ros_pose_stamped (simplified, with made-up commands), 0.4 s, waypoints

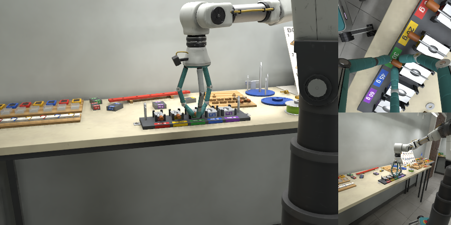R 431 -195 37, 0 0 -100, 76 -65 0, 18, tips 0 -15 199, 14 8 199, -14 8 200. Base. Camera -183 696 342, 61 -75 -27, -78 -63 -3
pose: {position: {x: 0.4314, y: -0.1946, z: 0.0371}, orientation: {x: -0.909, y: -0.416, z: 0.000, w: 0.001}}
gripper: {position: 0.0182}
thumb: {thumb_x: 0.0000, thumb_y: -0.0151, thumb_z: 0.1994}
index: {index_x: 0.0135, index_y: 0.0078, index_z: 0.1993}
middle: {middle_x: -0.0137, middle_y: 0.0081, middle_z: 0.2001}
base: {forward: 0.0000, left: 0.0000, turn_left: 0.000}

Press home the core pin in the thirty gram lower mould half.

pose: {position: {x: 0.4320, y: -0.1947, z: 0.0359}, orientation: {x: -0.909, y: -0.416, z: -0.001, w: -0.003}}
gripper: {position: 0.0128}
thumb: {thumb_x: 0.0000, thumb_y: -0.0150, thumb_z: 0.1994}
index: {index_x: 0.0105, index_y: 0.0058, index_z: 0.2003}
middle: {middle_x: -0.0096, middle_y: 0.0059, middle_z: 0.2000}
base: {forward: 0.0002, left: 0.0002, turn_left: 0.001}
